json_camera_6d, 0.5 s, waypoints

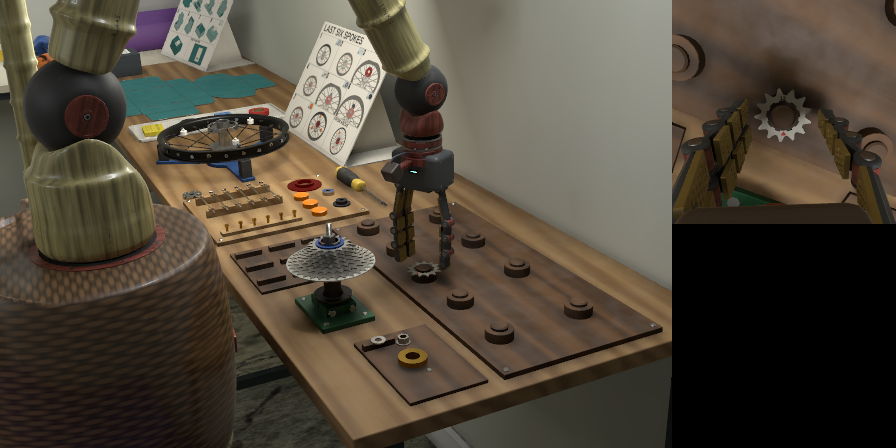R 148 47 1518, 6 92 38, 77 20 -60, 66. Camera 1487, -6 -92 -38
{"arm": {"position": [0.148, 0.047, 1.518], "rotation": [0.630, -0.326, 0.705, 0.775, 0.199, -0.600], "gripper": 0.066}}

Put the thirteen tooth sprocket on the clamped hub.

{"arm": {"position": [0.148, 0.061, 1.524], "rotation": [0.630, -0.326, 0.705, 0.775, 0.199, -0.600], "gripper": 0.066}}
